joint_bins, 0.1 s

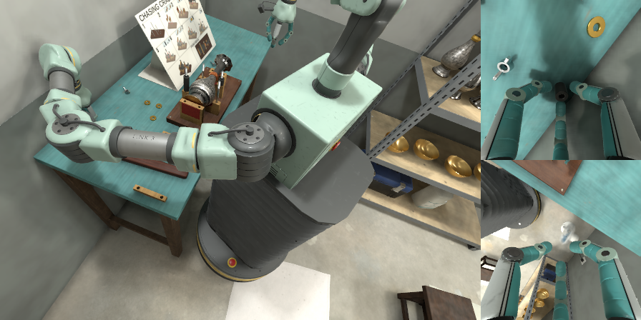R joints 131 65 -115 119 -107 114 -102, 383 -338 1030, 0 0 -100, 42 -91 0, 33, tips 0 -25 146, 22 12 146, -22 12 146. L joints 77 42 -77 67 -138 101 76, 625 373 827, 13 7 -99, 10 99 8, 34, tips 0 25 147, 21 -13 147, -22 -13 147. Torso joints 308. Base. Camera -83 478 1522, 27 -50 -83, -71 -68 18

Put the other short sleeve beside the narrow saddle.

128 128 128 128 128 128 128 61 128 128 128 128 128 128 128 128 128 128 128 128 128 128 128 128 40 128 121 128 122 132 128 134 132 128 128 128 128 128
